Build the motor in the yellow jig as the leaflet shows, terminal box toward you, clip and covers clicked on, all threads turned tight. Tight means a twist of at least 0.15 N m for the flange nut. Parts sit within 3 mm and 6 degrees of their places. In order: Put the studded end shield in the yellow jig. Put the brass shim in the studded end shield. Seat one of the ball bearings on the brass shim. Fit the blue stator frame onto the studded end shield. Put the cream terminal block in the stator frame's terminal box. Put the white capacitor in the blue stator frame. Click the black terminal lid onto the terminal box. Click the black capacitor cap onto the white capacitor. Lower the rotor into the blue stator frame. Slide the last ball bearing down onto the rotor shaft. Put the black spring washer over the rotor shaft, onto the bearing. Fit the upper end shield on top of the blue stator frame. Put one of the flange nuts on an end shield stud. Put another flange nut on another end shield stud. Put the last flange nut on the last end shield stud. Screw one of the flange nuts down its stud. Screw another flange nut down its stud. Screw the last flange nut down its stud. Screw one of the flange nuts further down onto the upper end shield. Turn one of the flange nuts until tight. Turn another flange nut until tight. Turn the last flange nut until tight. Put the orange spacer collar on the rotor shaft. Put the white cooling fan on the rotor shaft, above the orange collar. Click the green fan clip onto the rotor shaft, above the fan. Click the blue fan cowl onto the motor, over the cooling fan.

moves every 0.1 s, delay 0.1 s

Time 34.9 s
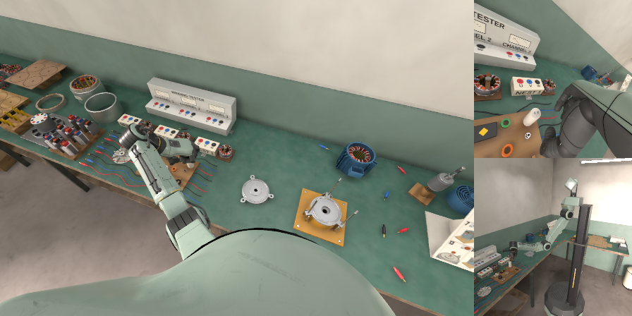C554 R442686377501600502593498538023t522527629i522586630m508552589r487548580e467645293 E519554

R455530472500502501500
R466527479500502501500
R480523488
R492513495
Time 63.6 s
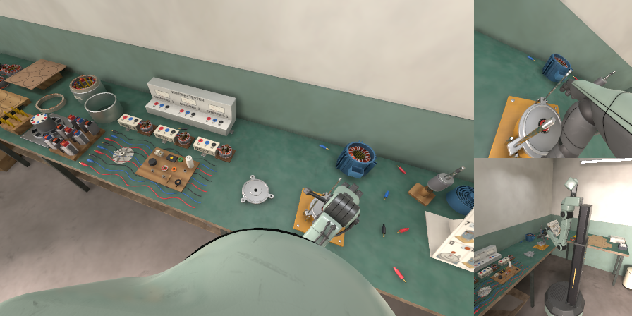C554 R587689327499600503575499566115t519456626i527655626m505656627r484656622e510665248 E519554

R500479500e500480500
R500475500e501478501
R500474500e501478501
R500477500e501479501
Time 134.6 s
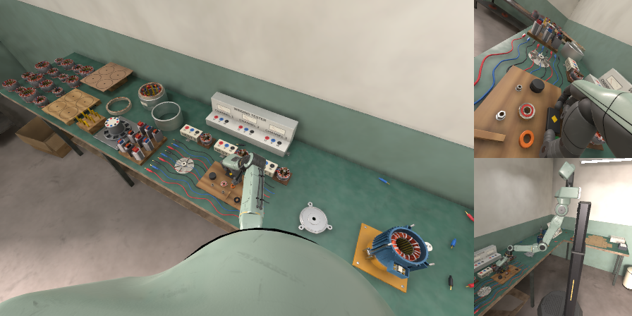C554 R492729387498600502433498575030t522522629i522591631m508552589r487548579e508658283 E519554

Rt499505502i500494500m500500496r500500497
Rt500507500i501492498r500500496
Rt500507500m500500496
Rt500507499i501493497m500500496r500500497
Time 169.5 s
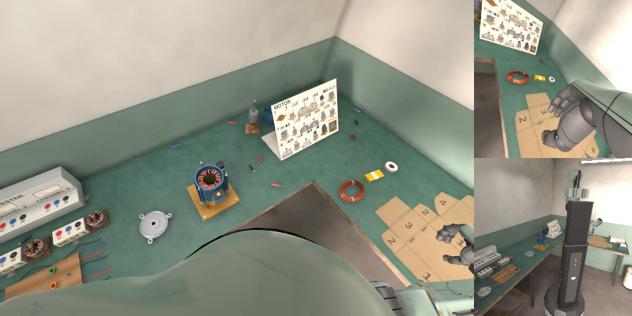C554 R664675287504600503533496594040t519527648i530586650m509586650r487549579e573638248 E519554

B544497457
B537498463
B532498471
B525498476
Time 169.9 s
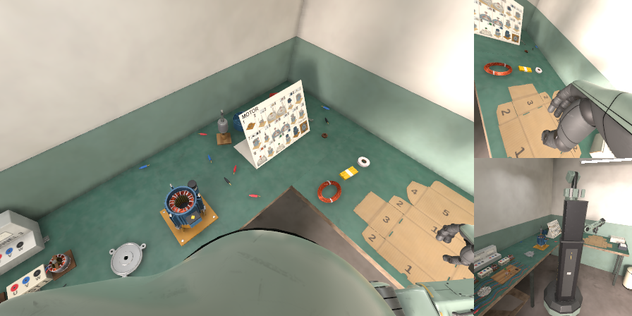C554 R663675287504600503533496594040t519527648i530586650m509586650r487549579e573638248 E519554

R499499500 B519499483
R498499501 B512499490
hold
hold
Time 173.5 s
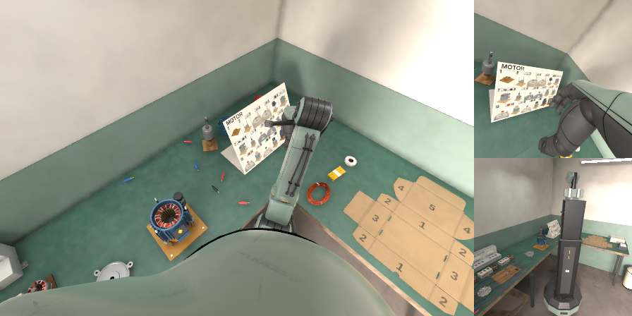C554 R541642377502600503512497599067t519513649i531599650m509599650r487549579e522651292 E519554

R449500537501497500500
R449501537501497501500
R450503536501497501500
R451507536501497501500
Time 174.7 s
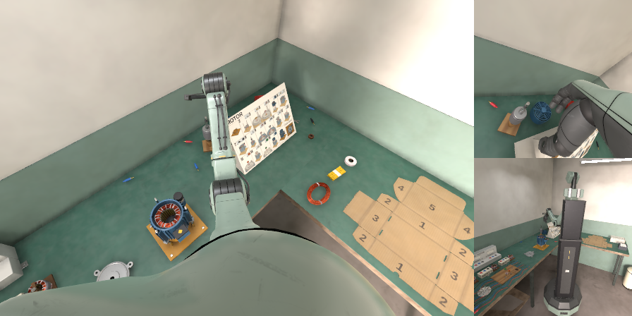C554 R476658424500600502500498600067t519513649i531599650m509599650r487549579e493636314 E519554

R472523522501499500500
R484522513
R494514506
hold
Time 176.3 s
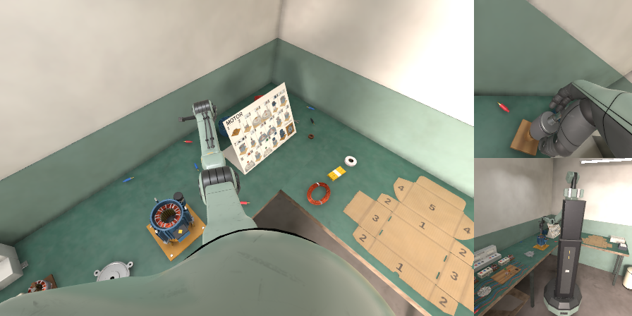C554 R463694434500600503497497600067t519513649i531599650m509599650r487549579e487630319 E519554

hold
hold
hold
hold
R500500500500501500500t500505500i500497500m500497500
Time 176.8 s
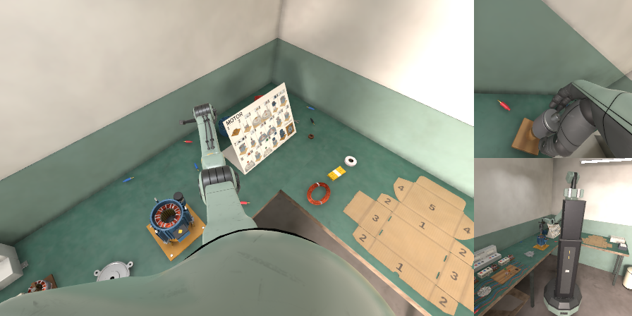C554 R463696434500600504497496600067t519513649i531599650m509599650r487549579e487630319 E519554

R499501500t500508500i500494500m500493500
Rt500511500i500491500m500490500
Rt500511500i500489500m500489500
Rt500510500i500489500m500489500
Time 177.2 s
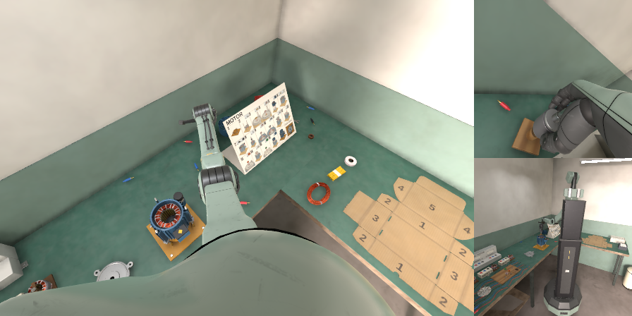C554 R462696434500600504498496600051t519522649i531592650m509591650r487549579e486630319 E519554

Rt500497500m500501500
Rt502518496i499492498m499491497r500500499
Rt504540488i498484495m499482493r500500496
Rt506555478i497476492m499475490
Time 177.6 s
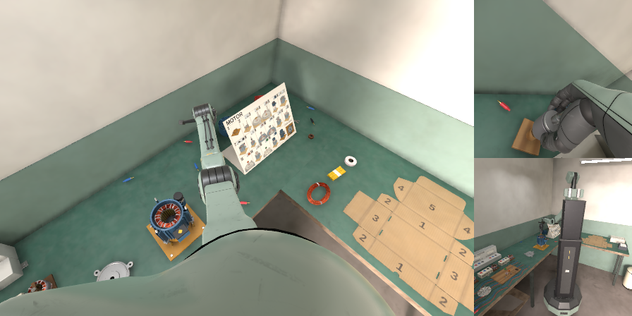C554 R462696434500600504498496600045t520523649i531587650m508588650r487549579e486630319 E519554

Rt506552479r500500496
Rt506553478i496472492m499472489r500500497
Rr500500497
Rr500501497
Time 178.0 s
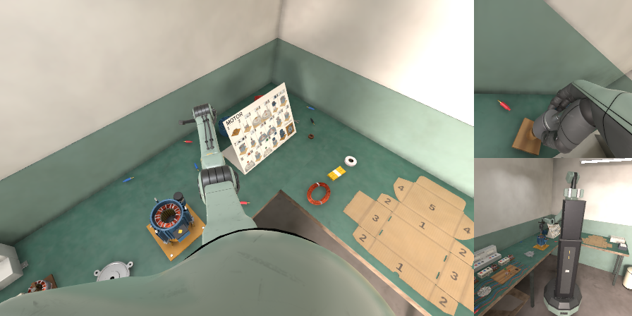C554 R462697434500600504498496600043t520525648i531587650m509588650r487549574e486630319 E519554

hold
Rr500501497
hold
R500498500r500501497
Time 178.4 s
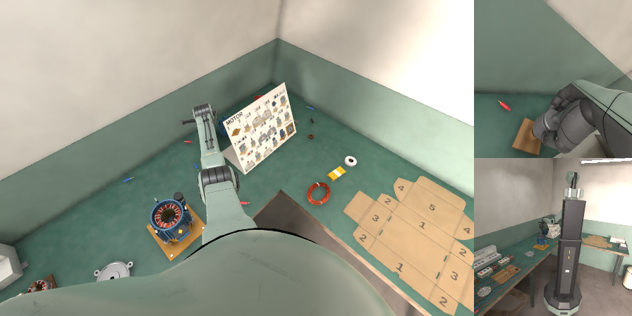C554 R462697434500600504498496600043t520525648i531587650m508588650r487550570e486629319 E519554

R500490500
R500478500
R500462501r500501499
R499449497
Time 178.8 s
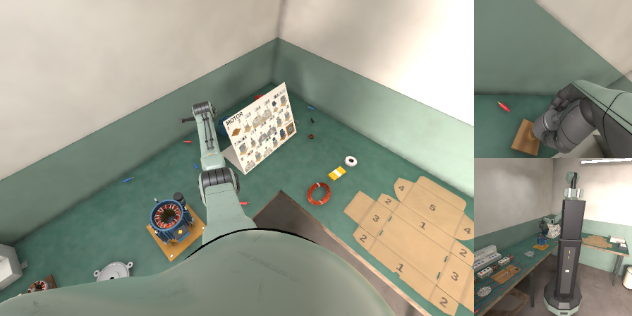C554 R462692433500600503498497600043t520525649i531587650m508588650r487551568e487630317 E519554

R497452487500498500500
R495463478500496500500
R493470470500494500500
R492470464500493500500
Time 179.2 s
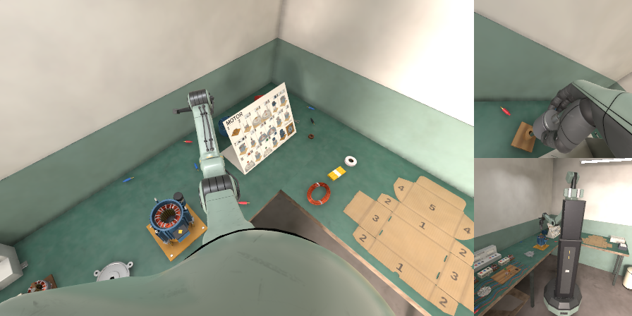C554 R461675427500600504494496600043t520525649i531587650m508588650r487552568e487634314 E519554

R492470461499493500500
R491471459499493500500
R490470460499492500500
R491472460499492500500
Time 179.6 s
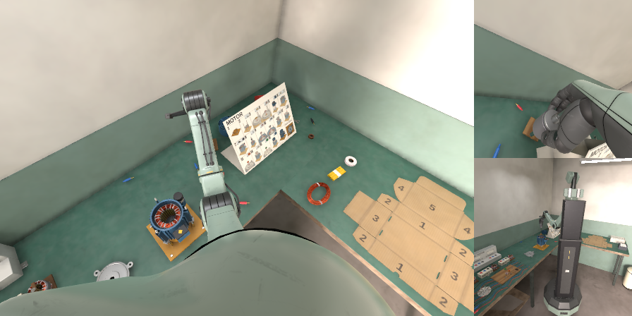C554 R457664411499600504483496599043t520525649i531587650m508587650r487552568e487643305 E519554

R491471460500493500500
R491472460499493500500
R490475458499492500500
R490481456499492500500
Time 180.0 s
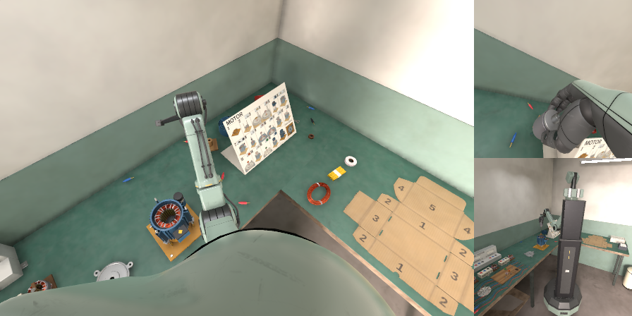C554 R453653393499600504472496596043t520525649i531587650m508587650r487552568e487648298 E519554

R490488455499491500500
R489493454499491500500
R489496453499491500500
R489497453499491500500
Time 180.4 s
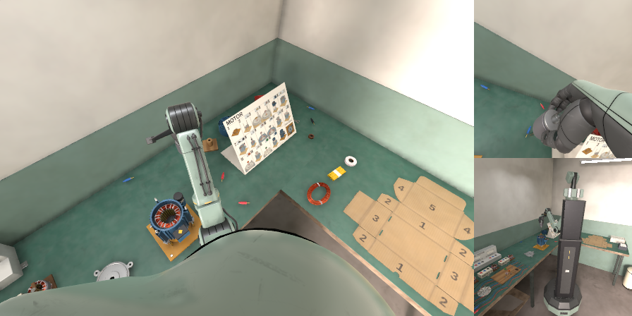C554 R448650373499600504460496592043t520525649i531587650m508587650r487552568e487653289 E519554

R490497453499491500500
R490497453499491500500
R489497453499492500500
R489497453499491500500
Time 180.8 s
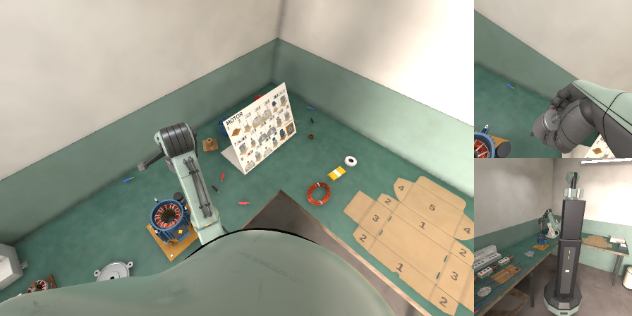C554 R443650353498600504448496585043t520525649i531587650m508587650r487552568e488658278 E519554

R489497453499491500500
R489497453499491500500
R490497455499492500500
R490498458499492501500
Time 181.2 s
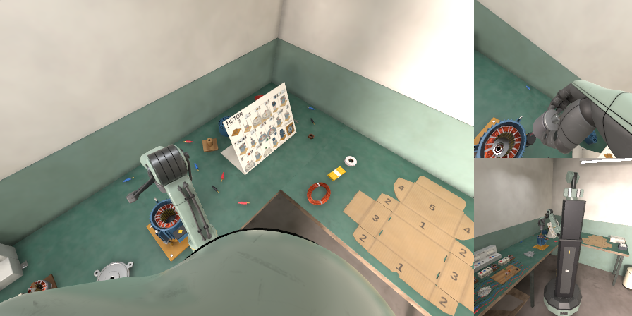C554 R439650333498600504437496578043t520525649i531587650m508587650r487552568e489662267 E519554

R492501467499494501500t505553478m499473490
R496507480499496500500
R498507491
hold
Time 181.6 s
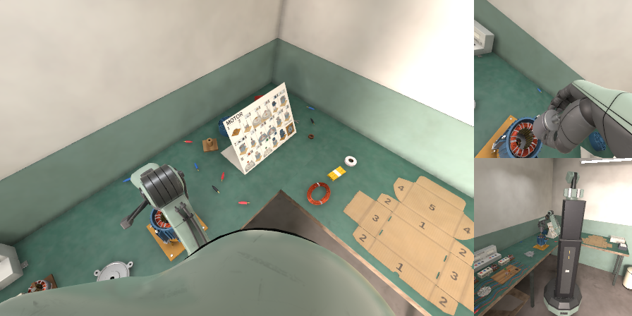C554 R436652321498600503431496573043t519525649i531587650m509588650r487552568e492664259 E519554

hold
hold
hold
hold
hold
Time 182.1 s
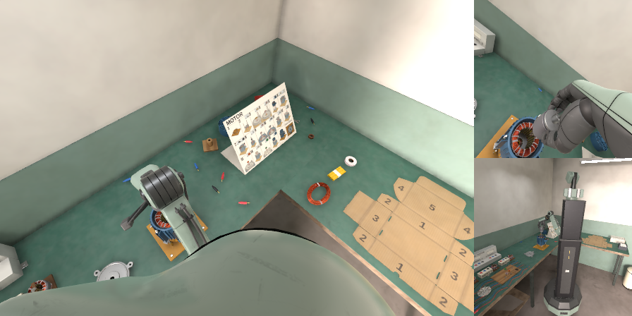C554 R435653321498600502431497573043t519525649i531587650m509588650r487552568e493664258 E519554

R501496499
R501496498
hold
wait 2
R500504500
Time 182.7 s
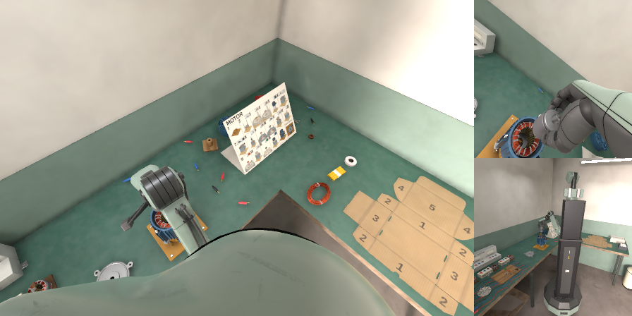C554 R436653320498600502431497573043t519525649i531587650m509588650r487552568e493664257 E519554

R499512499500500499500
R500516498
R500517499
R500520500
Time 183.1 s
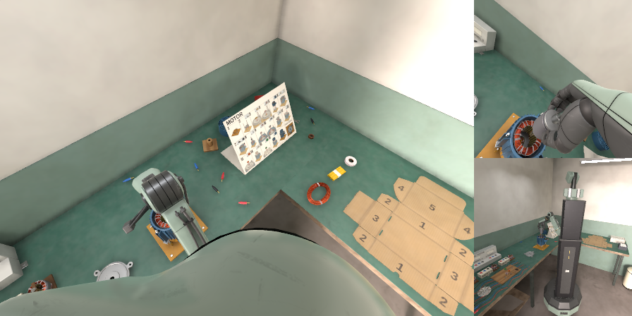C554 R435658320499600502431498573043t519525649i531587650m509588650r487552568e496665253 E519554

R501523499
R501524499
R501524499
R501524499
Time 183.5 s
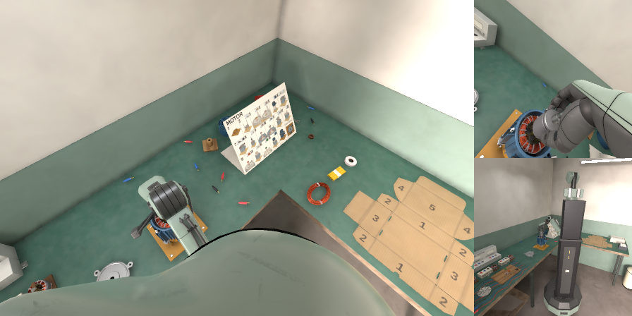C554 R435670320499600502431498573043t519525649i531587650m509588650r487552568e501666246 E519554

R500523499
R500519500
R500513500
R501505499
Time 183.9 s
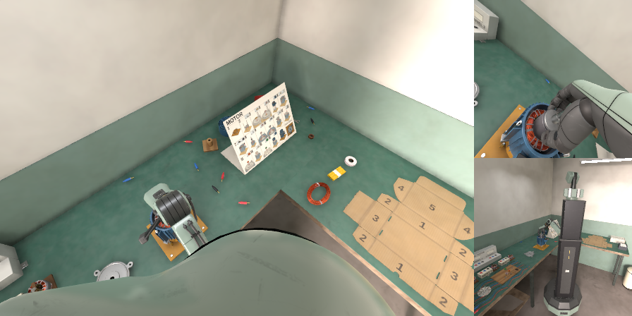C554 R435681320499600502431498573043t519525649i531587650m509588650r487552568e506666240 E519554

R501499499
hold
hold
hold
R500499500
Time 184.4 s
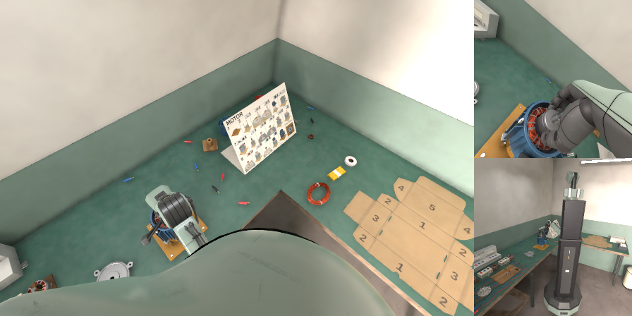C554 R435683320499600502431497573043t519525649i531587650m509588650r487552568e507666239 E519554

R500502500
R500503499
R500502499
hold
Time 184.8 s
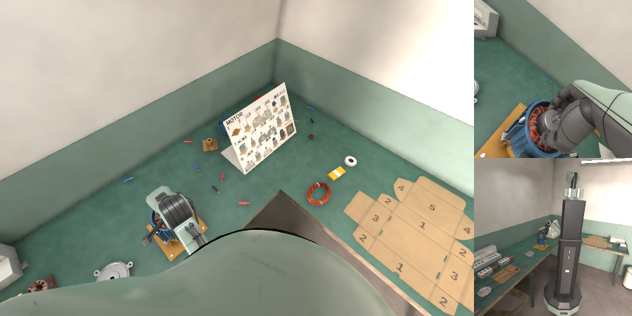C554 R435685320499600502431497573043t519525649i531587650m509588650r487552568e507666238 E519554

hold
hold
Rt504547482i498475493m499475491
Rt503541486i498479494m499479492r500501499
Rt502534490i498483496m499482494
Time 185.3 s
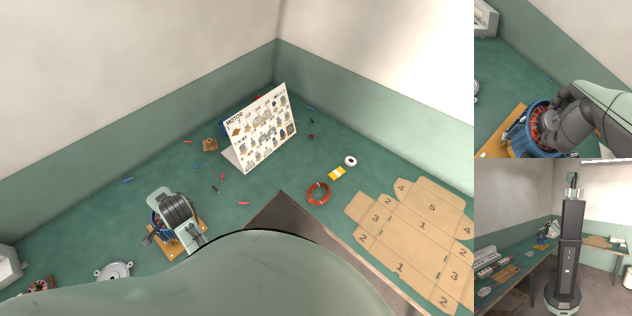C554 R435686320499600502431497573043t519525649i532587650m509588650r487552567e507666238 E519554

Rt501526494i498487497m499486496
Rt500521496i498489498m499488497
Rt500520496i498491498m500490497
Rt501518496
Rt501517496i499492498m500491497
Rt501516497i499493499r500499501
Rm500492497
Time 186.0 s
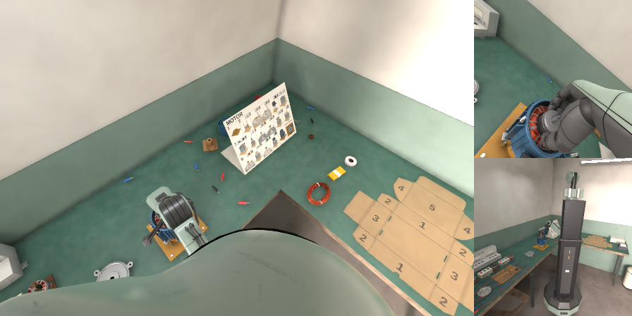C554 R435686320499600502431497573045t518523649i531587650m508588651r487552567e507666238 E519554

Rt501515498
Rm500492498
R501504499t501505499i500496499m500497500r500501499
Rt500492502i501503501m500503502r500497511
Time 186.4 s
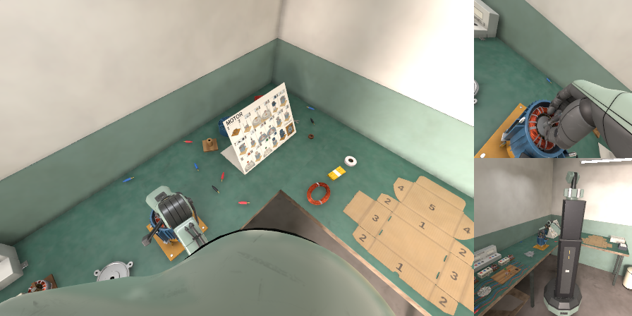C554 R435685320498600503431497573024t519537647i530580649m508580648r487552567e507666238 E519554

R500501500t500491502
R500493500i500504501m500504501r500498510
R500486500r500500504
R500482500
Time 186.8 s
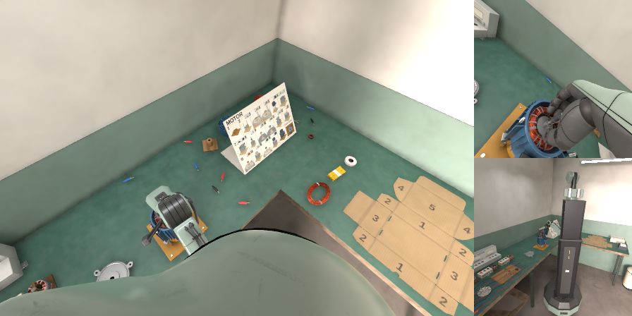C554 R435684320498600502431497573035t519529649i531583650m508583650r487549578e507666238 E519554

R500481500
R500480500
R500478500
R500479500
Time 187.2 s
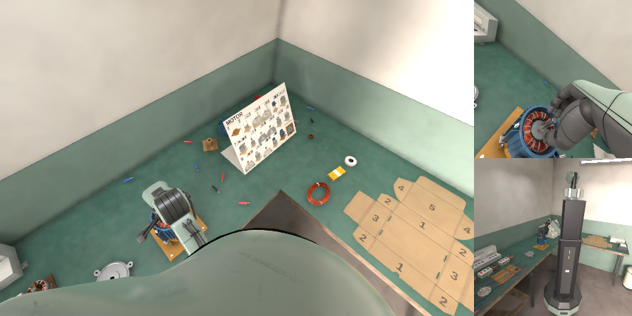C554 R435675320498600503431497573035t519529649i530583650m508584650r487549580e504666242 E519554

R500481500
R500487500
hold
hold
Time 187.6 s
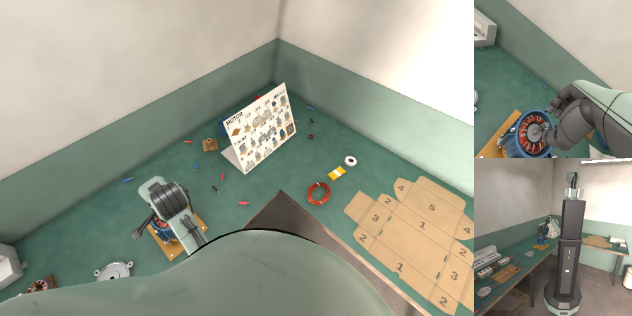C554 R435668320498600503431497573035t519529649i530583650m508584650r487549580e501666246 E519554

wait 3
R500500501
hold
R499500501
hold
R500500500
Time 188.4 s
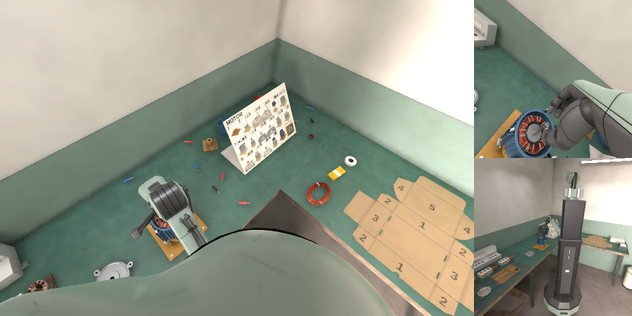C554 R435668320499600502431497573035t519529649i530583650m508584650r487549580e500666247 E519554

hold
R500495501500501500500
R498484503500502500500
R494473508500505500500
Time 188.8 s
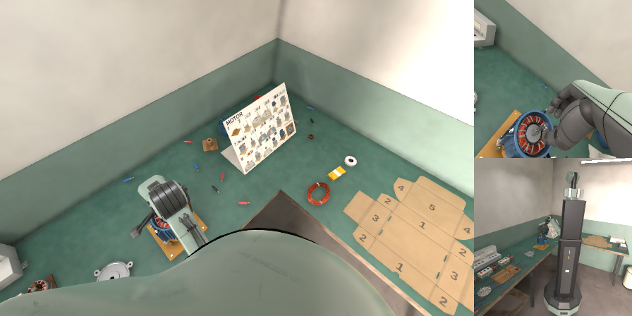C554 R435667321499600502432497573035t519529649i530583650m508584650r487549580e500666248 E519554

R490465516500510499500
R487465519500512499500
R489473516499509500500
R494484509500506500500
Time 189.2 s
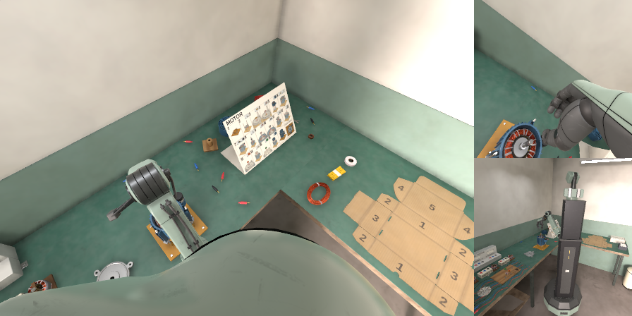C554 R431653327499600502443498582035t519529649i530583650m508584650r487549580e489663260 E519554

R498493503
R500498500
hold
hold
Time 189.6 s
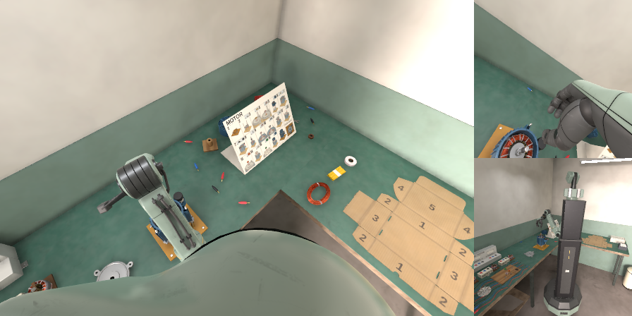C554 R429650329499600503446497584036t519529649i530583650m508584650r487549580e484661265 E519554

B499500500
B494500500
B486500500
B479500500
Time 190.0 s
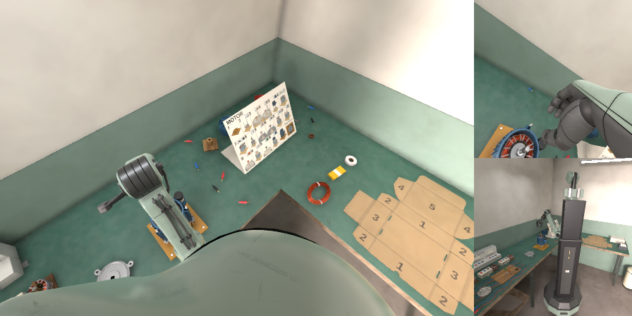C554 R429650329499600502446498584036t519529649i530583650m508584650r487549580e484661265 E519554

R499499497500500500500 B472500500
B465500500
B459500500
B454500500
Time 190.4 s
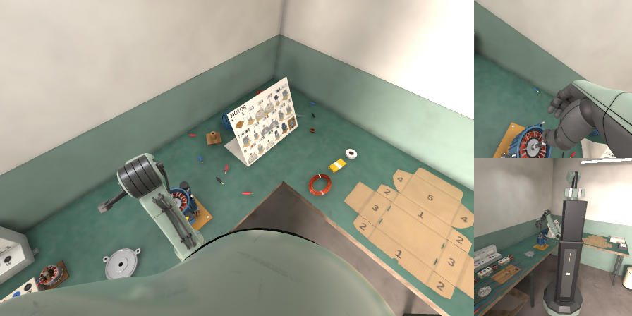C554 R430650329499600502446498584036t519529649i530583650m508584650r487549580e485661267 E519554

B449500500
B445500500
B441500500
B439500500
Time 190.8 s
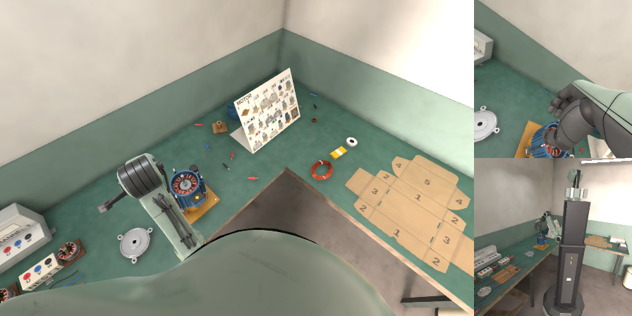C554 R429650329499600502446498584036t519529649i530583650m508584650r487549580e485661268 E519554

B438500500
B438500500
B438500500
B439500500
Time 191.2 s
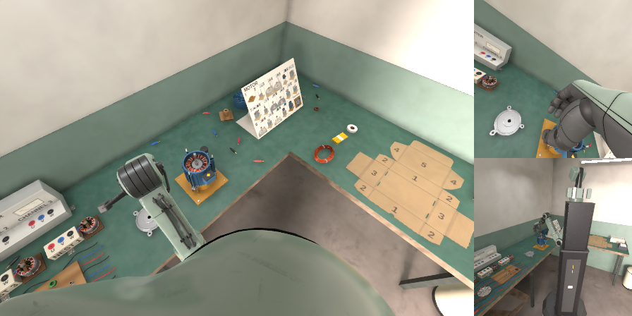C554 R430650329499600502446498584036t519529649i530583650m508584650r487549580e485661268 E519554

B441500500
B444500500
B448500500
B453500500
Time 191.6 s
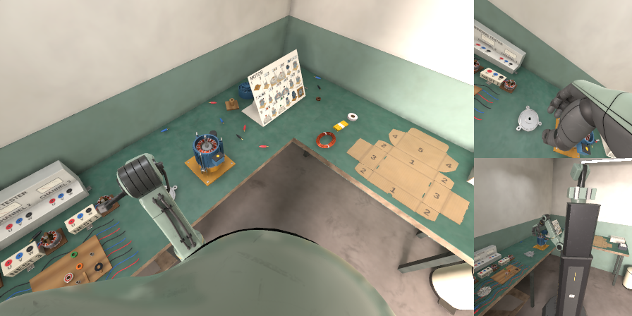C554 R430650329499600502446498584036t519529649i530583650m508584650r487549580e485661268 E519554

B459500500
B464500500
B471500500
B478500500
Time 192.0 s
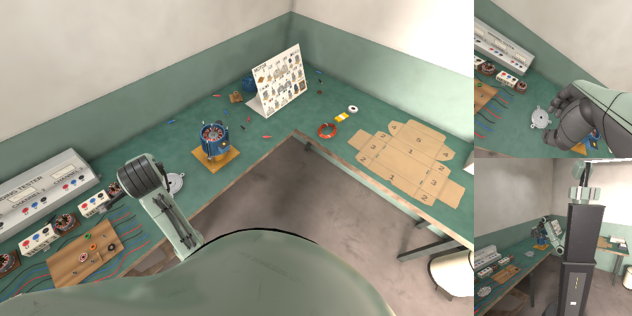C554 R430650329499600503446498584036t519529649i530583650m508584650r487549580e485661267 E519554

B485500500
B492500500
B499500501
B502500506
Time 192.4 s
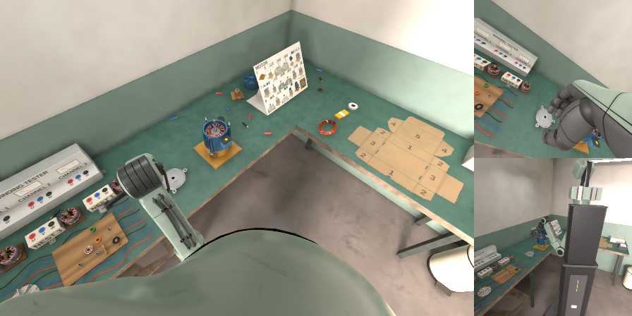C554 R430650329499600503446497584036t519529649i530583650m508584650r487549580e485661266 E519554

B504500513
B505500520
B506500526
R499500499 B508500531
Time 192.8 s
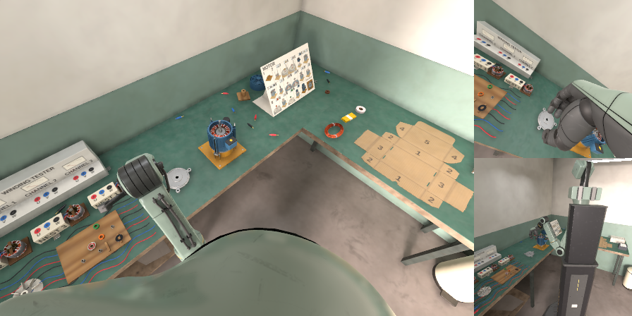C554 R430650329499600502446498584036t519529649i530583650m508584650r487549580e485661265 E519554

B510501537
B511501542
B511501547
B513501551
